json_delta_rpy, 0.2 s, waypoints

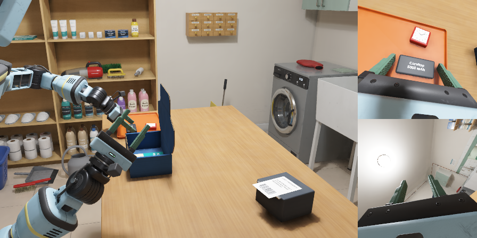R 559 -173 276, 66 36 66, 74 -14 -66, 56. L 575 447 27, 70 -1 -71, -1 -100 1, 109. Base. Camera 510 -982 573, 19 92 -34, 98 -20 0

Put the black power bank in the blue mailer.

{"right": {"position": {"x": -0.2, "y": 1.0, "z": 0.9}, "rotation": {"roll": -0.6, "pitch": -0.4, "yaw": 0.2}}, "left": {"position": {"x": -0.6, "y": -0.9, "z": -4.4}, "rotation": {"roll": 0.1, "pitch": 0.0, "yaw": -0.2}}, "base": {"forward": -0.1, "left": 0.2, "turn_left": 0.0}}
